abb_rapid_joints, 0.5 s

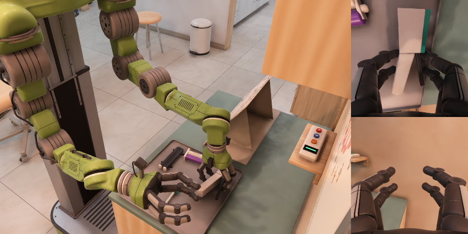R joints 12 -20 43 94 59 -36 48, 650 -217 1025, 98 19 7, 18 -97 13, 50, tips 18 -33 146, 18 33 147, -18 33 147, -18 -33 147. L joints -16 12 66 20 142 112 -21, 606 51 801, 11 0 -99, 99 -1 11, 34, tips 18 25 146, 18 -25 146, -18 -33 146, -18 33 146. Torso joints 623. Base. Camera 850 -582 1597, -43 66 -61, 83 55 0
T_ROB_R: MoveAbsJ [11.9,-20.5,42.5,93.6,59.3,-35.7,47.8], vmax, fine, tool0;
T_ROB_R: g_MoveTo 50.1;
T_ROB_R: Set_thumb [18.4,-33.2,146.4];
T_ROB_R: Set_index [18.4,33.0,146.6];
T_ROB_R: Set_middle [-18.4,32.9,146.6];
T_ROB_R: Set_ring [-18.4,-33.0,146.6];
T_ROB_L: MoveAbsJ [-16.3,12.3,65.6,20.2,142.0,111.8,-21.1], vmax, fine, tool0;
T_ROB_L: g_MoveTo 34.0;
T_ROB_L: Set_thumb [18.5,25.4,145.7];
T_ROB_L: Set_index [18.4,-24.6,145.9];
T_ROB_L: Set_middle [-18.4,-33.2,146.1];
T_ROB_L: Set_ring [-18.4,33.4,145.8];
Set_torso [623.4];
Set_base [0.0,0.0,0.0];

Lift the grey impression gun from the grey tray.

T_ROB_R: MoveAbsJ [9.2,-29.3,50.4,99.8,51.5,-59.1,57.4], vmax, fine, tool0;
T_ROB_R: g_MoveTo 49.8;
T_ROB_R: Set_thumb [18.4,-33.1,146.3];
T_ROB_R: Set_index [18.4,32.7,146.6];
T_ROB_R: Set_middle [-18.4,32.7,146.6];
T_ROB_R: Set_ring [-18.4,-32.7,146.6];
T_ROB_L: MoveAbsJ [-16.6,5.2,75.2,22.6,140.0,112.9,-34.5], vmax, fine, tool0;
T_ROB_L: g_MoveTo 19.4;
T_ROB_L: Set_thumb [18.5,-2.6,133.7];
T_ROB_L: Set_index [18.4,15.7,124.5];
T_ROB_L: Set_middle [-18.4,9.9,127.5];
T_ROB_L: Set_ring [-18.4,-8.2,128.5];
